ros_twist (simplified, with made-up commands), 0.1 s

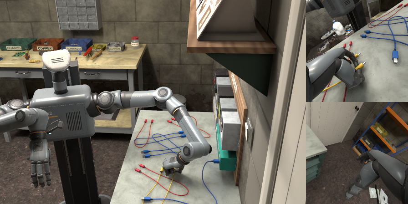R 503 -49 201, 0 0 -100, 100 0 0, 96, tips 17 -13 122, 29 106 123, 6 107 125, -18 107 121. L 386 492 7, -17 12 -98, 46 89 3, 0, tips 27 -34 107, 25 -57 109, 6 -44 64, -13 -42 57. Base. Camera 1569 189 1002, -88 16 -45, 19 98 -3

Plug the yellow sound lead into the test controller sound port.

right_twist: {linear: {x: 0.000, y: 0.000, z: 0.000}, angular: {x: 0.00, y: 0.00, z: 0.00}}
right_gripper: {position: 0.096}
right_thumb: {thumb_x: 0.000, thumb_y: 0.000, thumb_z: 0.000}
right_index: {index_x: 0.000, index_y: 0.000, index_z: 0.000}
right_middle: {middle_x: 0.000, middle_y: 0.000, middle_z: 0.000}
right_ring: {ring_x: 0.000, ring_y: 0.000, ring_z: 0.000}
left_twist: {linear: {x: 0.028, y: -0.044, z: 0.248}, angular: {x: 0.33, y: -0.12, z: -0.10}}
left_gripper: {position: 0.001}
left_thumb: {thumb_x: 0.000, thumb_y: 0.000, thumb_z: 0.000}
left_index: {index_x: 0.000, index_y: 0.000, index_z: 0.000}
left_middle: {middle_x: 0.000, middle_y: 0.000, middle_z: 0.000}
left_ring: {ring_x: 0.000, ring_y: 0.000, ring_z: 0.000}
cmd_vel: {linear: {x: 0.000, y: 0.000}, angular: {z: 0.00}}
